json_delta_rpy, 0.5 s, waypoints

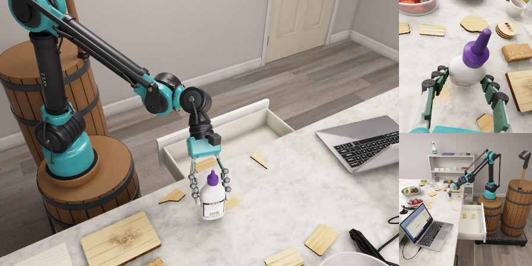R 766 240 243, 67 -21 -71, -29 -96 0, 64. Camera 1267 -75 969, -66 37 -65, 50 87 -1

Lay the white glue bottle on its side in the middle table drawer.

{"arm": {"position": {"x": -10.4, "y": 12.9, "z": 46.9}, "rotation": {"roll": 2.8, "pitch": 2.0, "yaw": -2.2}, "grip": 0.47}}
